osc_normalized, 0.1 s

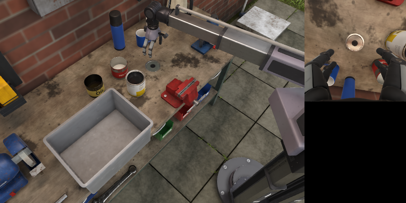R 550 751 158, 0 0 -100, -87 50 0, 104, tips 18 -60 146, 18 60 146, -18 60 146, -18 -60 146. Camera -460 781 1110, 56 -2 -83, -2 -100 1

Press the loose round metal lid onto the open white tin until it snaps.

[-0.001, 0.000, -0.029, 0.000, 0.000, 0.000, -0.65, 0.000, 0.000, 0.000, 0.000, 0.000, 0.000, 0.000, 0.000, 0.000, 0.000, 0.000, 0.000]
